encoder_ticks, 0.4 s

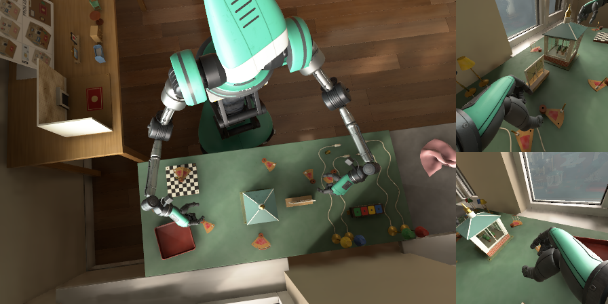R joints 19 35 18 85 82 -79 -2, 522 -347 861, -4 74 -67, 100 6 1, 28, tips 15 17 124, 15 76 126, 6 43 74, -10 40 66, -21 39 59. L joints 56 32 -28 56 86 -84 -34, 585 226 829, -34 -34 -87, -71 71 0, 35, tips 15 -13 124, 15 -81 126, 6 -44 74, -10 -40 66, -21 -39 60. Torso joints 224. Base. Camera 514 -206 2022, -17 6 -98, 33 95 0
2270,2441,2248,3013,2977,1144,2022,28,15,17,124,15,76,126,6,43,74,-10,40,66,-21,39,59,2684,2415,1734,2688,3024,1098,1662,35,15,-13,124,15,-81,126,6,-44,74,-10,-40,66,-21,-39,60,224,0,0,2048

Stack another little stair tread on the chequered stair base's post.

2270,2441,2248,3012,2977,1144,2022,27,15,17,124,15,76,126,6,43,74,-10,40,66,-21,40,60,2686,2399,1724,2660,3014,1105,1628,36,15,-13,124,15,-81,126,6,-44,74,-10,-41,66,-20,-39,59,224,0,0,2048
